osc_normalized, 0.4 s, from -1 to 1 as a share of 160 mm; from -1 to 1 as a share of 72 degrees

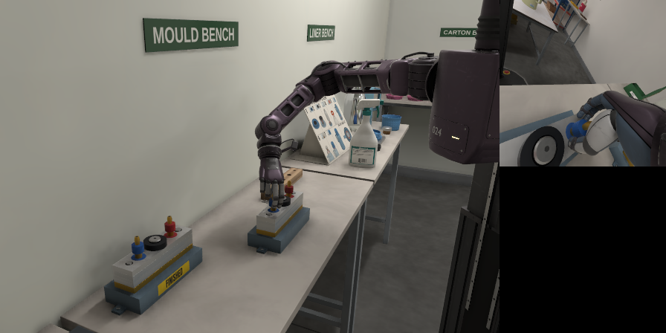R 434 -238 118, 3 0 -100, 9 100 0, 32, tips 12 17 105, 20 61 105, 5 62 105, -9 33 56, -18 32 50. Base. Camera 703 755 559, -19 -93 -32, -98 19 0

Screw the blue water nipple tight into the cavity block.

[0.005, -0.005, 0.002, 0.006, 0.001, 0.609, 0.22, 0.000, 0.000, 0.000, 0.000, 0.000, 0.000, 0.000, 0.000, 0.000, 0.000, 0.000, 0.000, 0.000, 0.000, 0.000, 0.000, 0.000, 0.000]
